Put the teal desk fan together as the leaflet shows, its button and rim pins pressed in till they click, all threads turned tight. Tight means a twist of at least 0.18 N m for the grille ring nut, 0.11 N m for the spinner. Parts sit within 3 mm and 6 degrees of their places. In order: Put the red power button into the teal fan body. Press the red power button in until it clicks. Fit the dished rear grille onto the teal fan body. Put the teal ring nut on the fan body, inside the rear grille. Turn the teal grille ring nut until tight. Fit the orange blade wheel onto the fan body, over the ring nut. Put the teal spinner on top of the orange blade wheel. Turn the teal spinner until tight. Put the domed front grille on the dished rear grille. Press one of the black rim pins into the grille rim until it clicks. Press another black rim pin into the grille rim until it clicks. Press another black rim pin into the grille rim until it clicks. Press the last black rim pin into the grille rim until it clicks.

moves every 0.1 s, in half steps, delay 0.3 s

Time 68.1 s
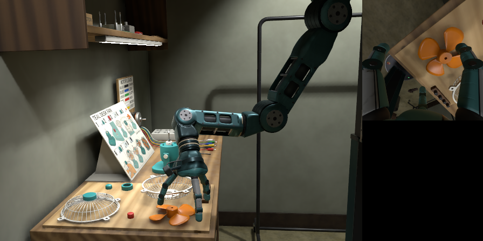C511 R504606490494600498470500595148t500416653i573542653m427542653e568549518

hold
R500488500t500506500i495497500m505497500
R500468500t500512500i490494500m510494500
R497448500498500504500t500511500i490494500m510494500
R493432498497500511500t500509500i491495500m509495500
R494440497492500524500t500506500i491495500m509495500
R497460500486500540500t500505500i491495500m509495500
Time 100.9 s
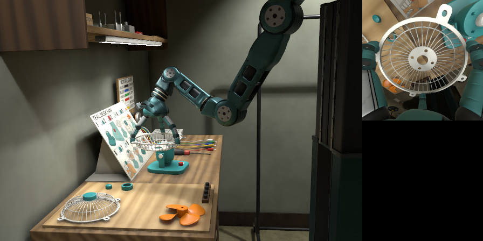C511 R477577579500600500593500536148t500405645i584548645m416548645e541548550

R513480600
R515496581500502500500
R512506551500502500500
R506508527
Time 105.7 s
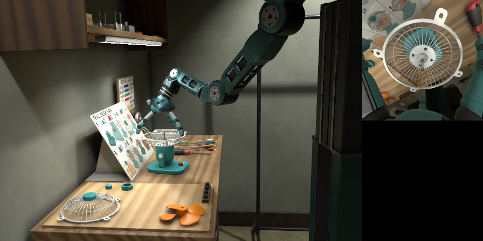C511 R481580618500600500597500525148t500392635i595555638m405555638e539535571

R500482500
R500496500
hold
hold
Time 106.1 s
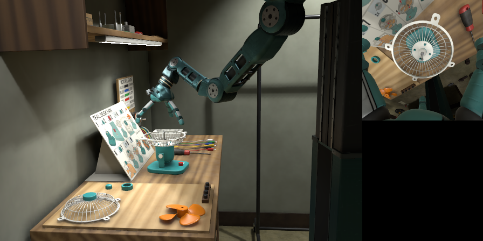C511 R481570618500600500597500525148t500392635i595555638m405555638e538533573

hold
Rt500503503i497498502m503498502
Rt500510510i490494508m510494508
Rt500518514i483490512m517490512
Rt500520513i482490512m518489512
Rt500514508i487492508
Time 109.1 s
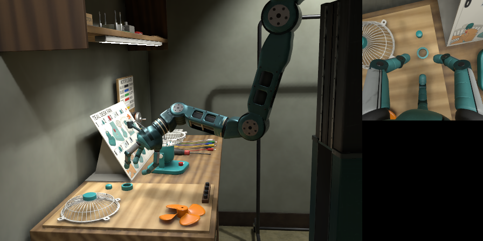C511 R459597554451587512568528568057t500459652i530518652m470518653e558558532

R494504503498500491500t500501500
R486510502496500484500
R476520506494500470500
R466526507490500460500
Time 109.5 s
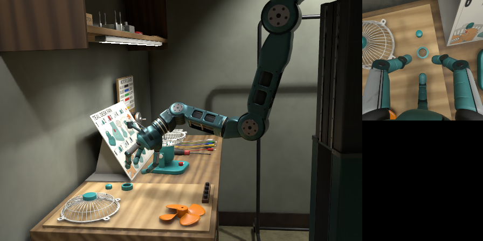C511 R459597554453587512568528568051t500464652i528516652m472516652e558558532

R461528508489500456500
R463528510489500456500
R471534507491500464500
R481546504494500476500
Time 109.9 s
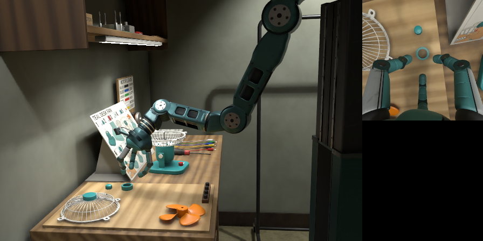C511 R453602556475597506573515567052t500465652i530517653m470517653e545553538

R493546501495500486500
R500532500
R503520500501500499500
R501514499
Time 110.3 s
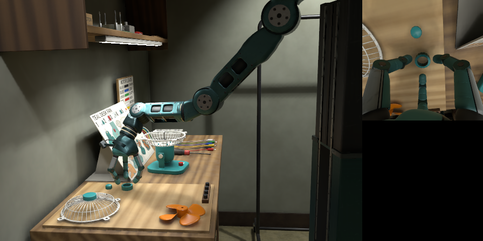C511 R448611557499600500575501566052t500465652i530517653m470517653e524539545

hold
R500504500
hold
hold
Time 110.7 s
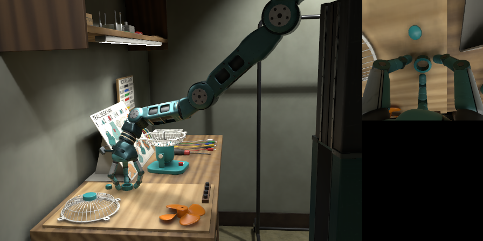C511 R449615557500600500575500566052t500465652i530517653m470517653e519534546

Ri499500500m501500500
Rt500505500i496497500m505497500
R500500500
Rt500505500i496497500m505497500
R499498501t500505500i496497500m505497500
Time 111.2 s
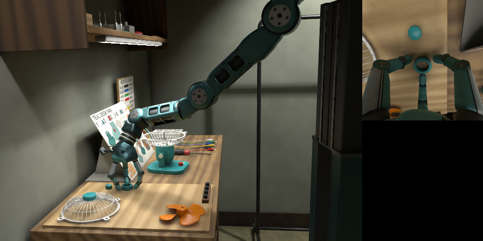C511 R448615557500600500575500566052t500465652i530517653m470517653e519534546

Rt500505500i496497500m505497500
Rt500505500i496497500m505497500
Rt500501499i498499499m502499499
Rt500505498i493496497m507496497
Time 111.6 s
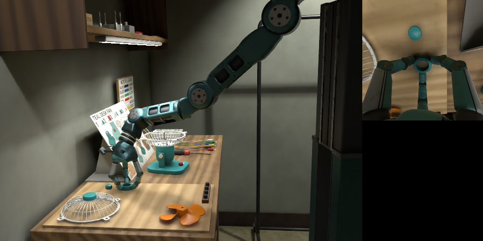C511 R448615557500600500575500566039t500472652i524514653m477513653e519534546

Rt500509496i488493494m513493494
Rt500511496i486492494m515492493
R500502500
hold
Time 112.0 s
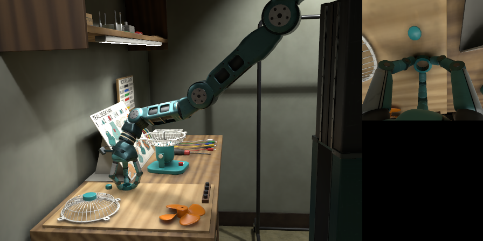C511 R448615557500600500575500566036t500474652i523513652m478513653e519534546

R500502500
hold
hold
R500484500
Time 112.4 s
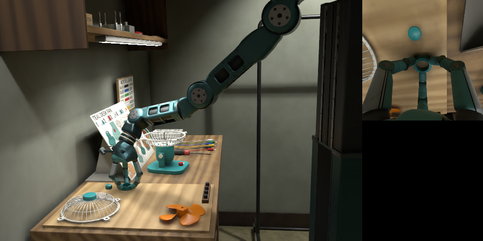C511 R448615557500600500575500566035t500474652i523513652m479512652e519534546

R501464501
R508440514
R519422529500502500500
R531414548500504500500
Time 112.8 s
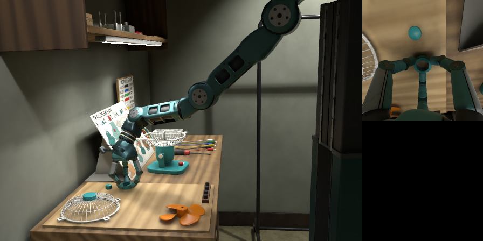C511 R448613557500600500575500566034t500474652i523513652m479512652e520534546

R541416565500506500500
R545420573499508499500
R547422577499508499500
R546424582499508499500
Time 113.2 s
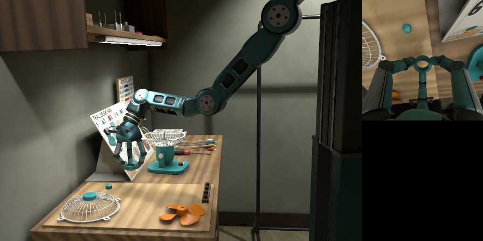C511 R453596565500600500576500565034t500474652i523513652m479512652e526540547

R548426587500510500500
R546430591500510500500
R546436594500508497500
R544444595500508497500
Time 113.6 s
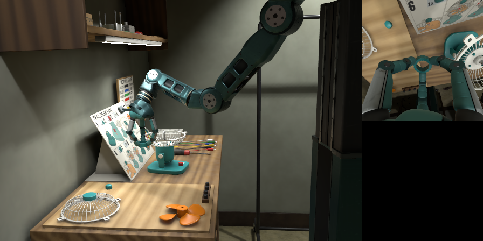C511 R464579582499600500580501560034t500474652i523513652m479512652e530540555

R542452595500508500500
R538462585500508500500
R531472569501506499500
R522482548501504499500
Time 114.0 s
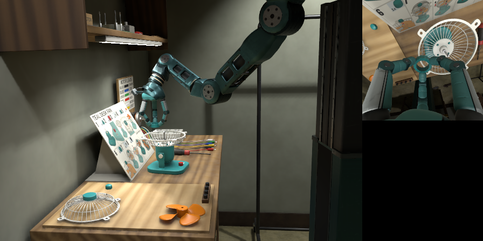C511 R474566603500600500584500554034t500474652i523513652m479512652e532534567

R513490529500504500500
R507496513
R501498504
hold
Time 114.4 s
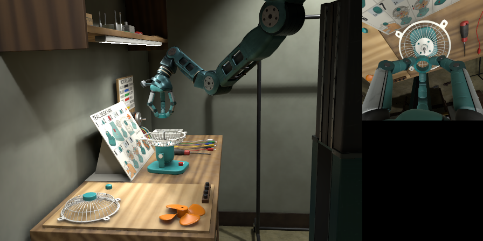C511 R481560616500600499586500550034t500474652i523513652m479512652e534527577

hold
hold
R500510500e499512499
R500528500e500528500
R500540500e500540500
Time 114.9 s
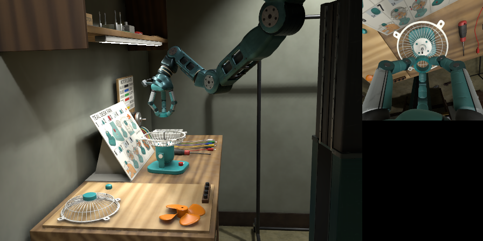C511 R481560618500600500587500550034t500474652i523513652m479512652e535526578

R500540500e500542500
R500532500e500534500
R500518500e500520500
hold
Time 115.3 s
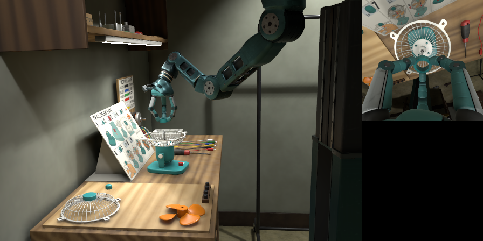C511 R481567618500600500587500550034t500474652i523513652m479512652e535531578

hold
hold
hold
hold
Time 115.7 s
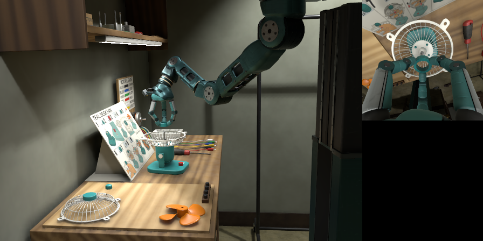C511 R481570618500600500587500550034t500474652i523513652m479512652e535536578

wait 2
R500518497501496499500
R499536496501486499500
R500550497500468500500
R500554500500452500500
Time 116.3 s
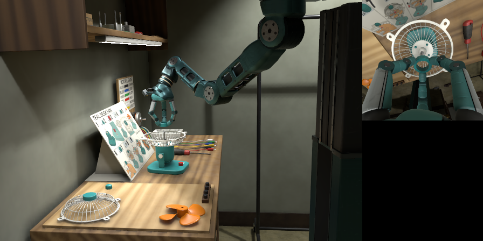C511 R481570618500600500587500550034t500474652i523513652m479512652e535536578

R500548503500450500500
R500536500500456500500i488491495m513492494
R500522500500468500500i488491495m513492494
R500510500500480500500i488491495m513492494
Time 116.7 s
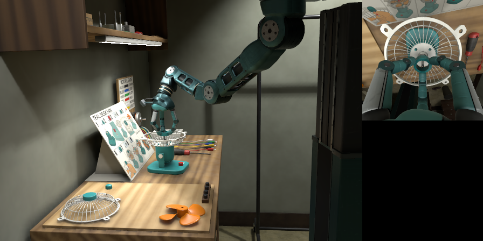C511 R481581617500600500570500571034t500474652i523513652m479512652e534535578

R500502500500486500500i488491495m513491494
R501502499500486500500i488491494m513491494
R500504500500486500500i488491494m513491494
R500504500500488500500i488491494m513491494
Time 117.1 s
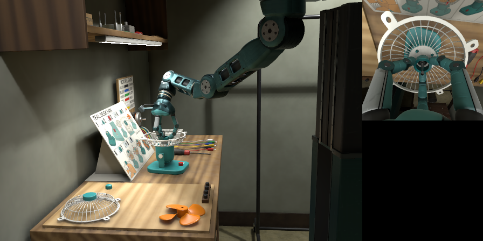C511 R481585617500600500554500584034t500474652i523513652m479512652e532531581

R500504500500488500500i488491495m513491494
R500504500500486500500i488491495m513491494
R500502500500486500500i488491495m513491494
R500502500500488500500i488491494m513491494
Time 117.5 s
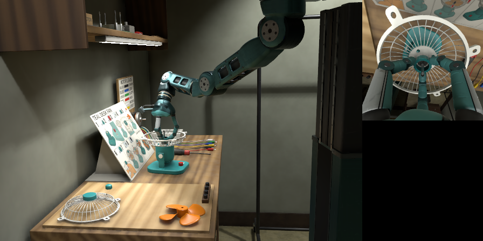C511 R481586617500600500545500589034t500474652i522513652m479512652e530528582

R500504500500488500500i488491494m513491494
R500504500500486500500i488491494m513491494
R501504499500488500500i488491495m513491494
R503502500500490500500i488491494m513491494
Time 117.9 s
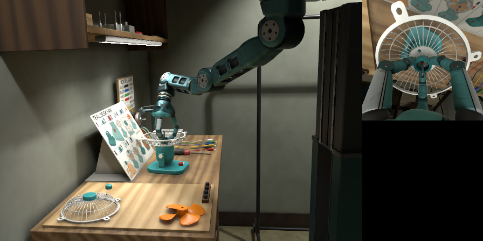C511 R481587617500600500535500594034t500474652i523513652m479512652e529525583

Ri488491494m513491494
R503502500500498500500i488491494m512491494
Ri488491494m512491494
Ri488491494m512491494
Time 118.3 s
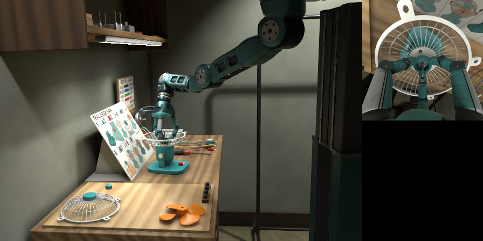C511 R481588617500600500527500596034t500474652i523513652m479512652e528521584

R500502500500506500500i488491494m512492494
R500504500500534500500i488491494m512492494
R500504500500566500500i488491495m512491494
R501504499500586500500t500511496i489491495m512491494
R501504499500596500500i488491495m512491494
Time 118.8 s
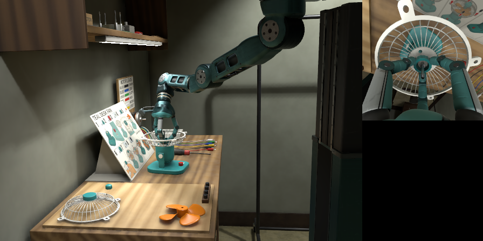C511 R481588617500600500528500596034t500474652i523513652m479512652e528522584

R500504500500602500500i488491495m512491495
R500504500500604500500i488491495m512491495
R501504499500602500500i488491495m512491494
R501504499500602500500i488491495m513491494
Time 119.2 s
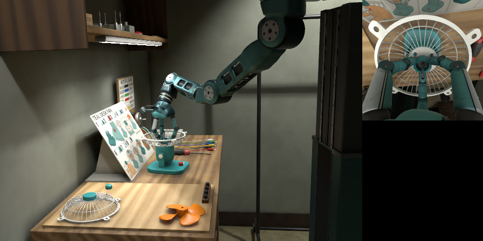C511 R481588617500600500576499565034t500474652i523513652m479512652e535537577

R500504500500602500500i488491495m512491494
R500502500501602501500i488491494m512491494
R499502499503576500500i489491495m512491494
R499502499503534500500i489491494m512491494
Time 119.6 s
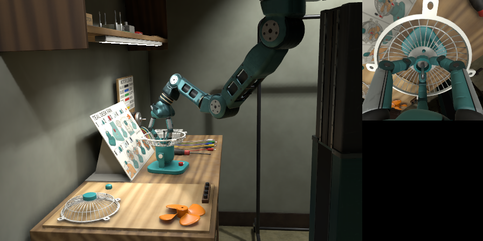C511 R481588617501600500600499493034t500474652i522513652m479512652e539548568

R500502500500508500500i488491494m512491494
Ri488491495m512491495
Rt500510496i489491495m512491495
Rt500505498i495496498m506496498
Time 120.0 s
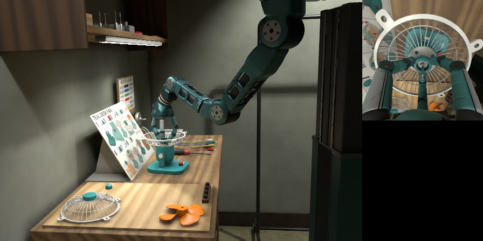C511 R481588617500600500583500445034t500474652i523513652m479512652e539552563

R500502500500498500500t500499500i499500500m501500500
R499496501i501500500m499500500
R499484501500498500500t500498500i501501500m499501500
R499482501t500498500i502501500m498501500
R500488500
